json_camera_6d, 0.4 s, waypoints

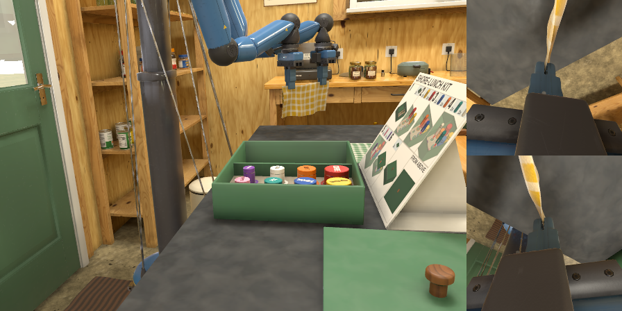R 217 -264 1481, 5 96 27, 55 20 -81, 2. L 358 -296 1572, 4 96 27, -56 -20 81, 2. Base. Camera 357, -5 -96 -27
{"right": {"position": [0.217, -0.264, 1.481], "rotation": [0.833, -0.187, 0.521, 0.552, 0.196, -0.811], "gripper": 0.002}, "left": {"position": [0.358, -0.296, 1.572], "rotation": [-0.831, 0.179, -0.527, -0.555, -0.204, 0.806], "gripper": 0.002}, "base": [0.000, 0.000, 0.000]}

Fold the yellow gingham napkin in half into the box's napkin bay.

{"right": {"position": [0.216, -0.263, 1.479], "rotation": [0.833, -0.188, 0.521, 0.552, 0.198, -0.810], "gripper": 0.003}, "left": {"position": [0.357, -0.296, 1.570], "rotation": [-0.831, 0.181, -0.526, -0.555, -0.206, 0.806], "gripper": 0.003}, "base": [0.002, -0.034, -0.195]}
